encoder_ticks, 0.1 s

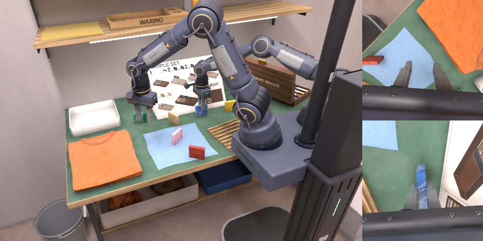R joints -34 86 5 43 -23 65 -48, 532 179 877, 0 0 -100, 100 9 0, 14. L joints 36 13 -16 98 -11 54 -91, 302 541 1032, 0 0 -100, 71 71 1, 40. Torso joints 591. Base. Camera -613 714 1614, 79 -28 -55, -36 -93 -4
1659,3022,2101,2536,1787,2792,1500,14,2452,2193,1863,3161,1923,2665,1014,40,591,0,0,2048

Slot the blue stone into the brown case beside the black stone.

1662,2943,2096,2619,1789,2782,1524,0,2452,2192,1863,3162,1922,2664,1014,40,592,0,0,2048
